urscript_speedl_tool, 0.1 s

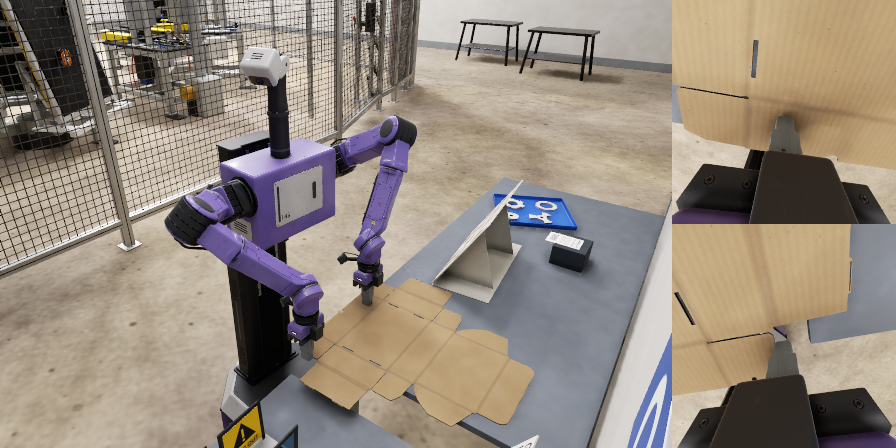R -77 941 999, 0 100 -1, -60 -1 -80, 0. L 99 938 1233, 0 100 0, -60 0 -80, 0. Base. Camera 1733, 0 47 88, 100 0 0

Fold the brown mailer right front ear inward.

speedl(in_tool([-0.007, -0.011, -0.071, 0.00, 0.00, 0.00]), a=5) # right
rq_move(255) # right
speedl(in_tool([0.000, 0.000, 0.000, 0.00, 0.00, 0.00]), a=5) # left
rq_move(255) # left
set_base([0.000, 0.000, 0.00])
